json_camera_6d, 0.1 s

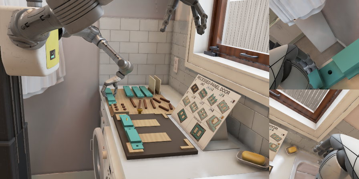R 154 -200 819, -5 96 28, 100 6 -3, 104, tips 9 -10 133, 25 112 135, 7 113 135, -11 113 131. L -171 41 1712, -5 96 28, 98 -1 22, 40, tips 14 -22 134, 24 -78 135, 7 -79 135, -11 -79 131. Base. Camera 560, 5 -96 -28
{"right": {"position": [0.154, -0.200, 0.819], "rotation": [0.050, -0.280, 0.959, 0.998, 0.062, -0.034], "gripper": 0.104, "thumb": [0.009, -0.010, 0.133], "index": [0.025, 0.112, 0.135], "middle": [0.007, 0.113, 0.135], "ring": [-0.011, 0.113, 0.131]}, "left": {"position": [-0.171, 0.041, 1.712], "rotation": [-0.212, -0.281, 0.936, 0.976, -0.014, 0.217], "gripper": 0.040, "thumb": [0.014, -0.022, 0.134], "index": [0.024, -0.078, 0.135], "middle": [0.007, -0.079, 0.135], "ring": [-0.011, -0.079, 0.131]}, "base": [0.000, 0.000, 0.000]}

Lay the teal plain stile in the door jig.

{"right": {"position": [0.154, -0.200, 0.819], "rotation": [0.050, -0.280, 0.959, 0.998, 0.062, -0.034], "gripper": 0.104, "thumb": [0.009, -0.010, 0.133], "index": [0.025, 0.112, 0.135], "middle": [0.007, 0.113, 0.135], "ring": [-0.011, 0.113, 0.131]}, "left": {"position": [-0.170, 0.031, 1.710], "rotation": [-0.212, -0.281, 0.936, 0.976, -0.014, 0.217], "gripper": 0.026, "thumb": [0.019, -0.065, 0.118], "index": [0.022, -0.053, 0.128], "middle": [0.006, -0.066, 0.132], "ring": [-0.011, -0.072, 0.130]}, "base": [0.000, 0.000, 0.000]}
